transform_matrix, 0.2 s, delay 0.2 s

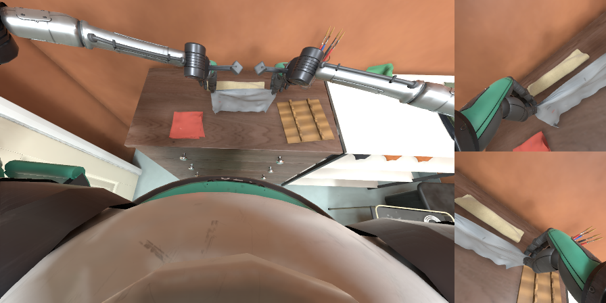R 520 -124 281, 7 1 -100, 100 4 7, 0, tips 16 39 125, 21 54 126, 4 52 126, -12 47 122, -28 49 109. L 511 107 279, 5 1 -100, -100 -3 -5, 0, tips 14 -38 125, 21 -51 126, 4 -50 126, -13 -47 122, -28 -49 109. Base. Head 6 66. Camera 72 6 721, 38 4 -92, 10 -99 0
right matrix: -0.036 0.997 0.065 0.520 0.999 0.035 0.006 -0.124 0.003 0.065 -0.998 0.281; gripper: 0.000; thumb: 0.016 0.039 0.125; index: 0.021 0.054 0.126; middle: 0.004 0.052 0.126; ring: -0.012 0.047 0.122; little: -0.028 0.049 0.109
left matrix: 0.030 -0.998 0.049 0.511 -1.000 -0.030 0.008 0.107 -0.006 -0.049 -0.999 0.279; gripper: 0.000; thumb: 0.014 -0.038 0.125; index: 0.021 -0.051 0.126; middle: 0.004 -0.050 0.126; ring: -0.013 -0.047 0.122; little: -0.028 -0.049 0.109
base: 0.000 0.000 0.000
head: 0.100 1.149

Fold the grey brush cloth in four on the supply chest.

right matrix: -0.037 0.993 0.115 0.495 0.999 0.036 0.009 -0.125 0.005 0.115 -0.993 0.266; thumb: 0.016 0.052 0.120; index: 0.020 0.046 0.123; middle: 0.004 0.048 0.124
left matrix: 0.031 -0.994 0.101 0.485 -0.999 -0.030 0.012 0.107 -0.009 -0.102 -0.995 0.263; thumb: 0.016 -0.051 0.121; index: 0.020 -0.043 0.123; middle: 0.004 -0.047 0.124; ring: -0.013 -0.046 0.122
